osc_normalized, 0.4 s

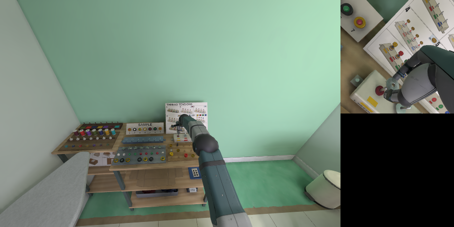R 809 171 100, -1 0 -100, 98 20 -1, 13, tips 15 27 125, 15 66 126, 6 44 63. Camera 29 180 764, 85 7 -52, 8 -100 0

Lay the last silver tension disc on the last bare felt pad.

[0.001, 0.002, -0.017, 0.003, -0.003, 0.003, 1.00, 0.000, 0.000, 0.000, 0.000, 0.000, 0.000, 0.000, 0.000, 0.000]
